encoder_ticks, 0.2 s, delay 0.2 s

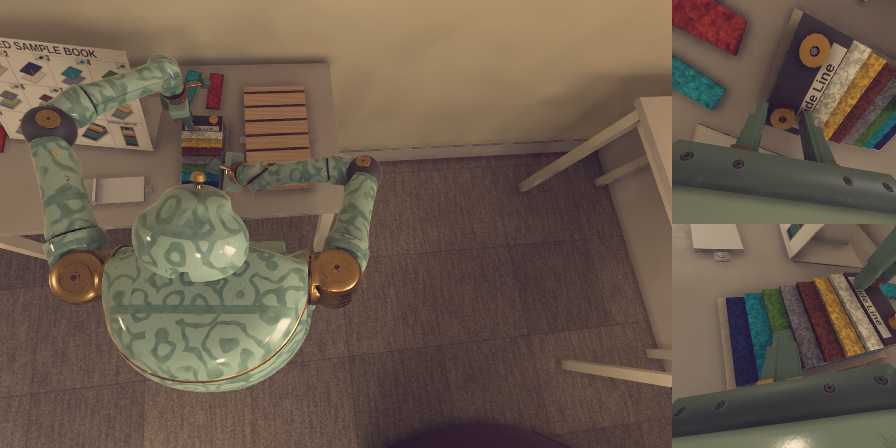R joints 79 21 -103 110 34 -38 -147, 427 108 43, 33 75 -57, 91 -8 41, 0. L joints 108 24 -120 73 131 -81 168, 574 177 74, 0 -1 -100, -98 -21 0, 38. Torso joints 335. Base. Camera -27 -168 1102, 26 -10 -96, 0 -100 10
2946,2291,871,3300,2437,1611,381,0,3276,2323,684,2884,3542,1124,3963,38,335,0,0,2048

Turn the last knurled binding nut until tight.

2946,2290,869,3298,2439,1610,381,0,3247,2336,740,2881,3517,1080,3724,0,335,0,0,2048
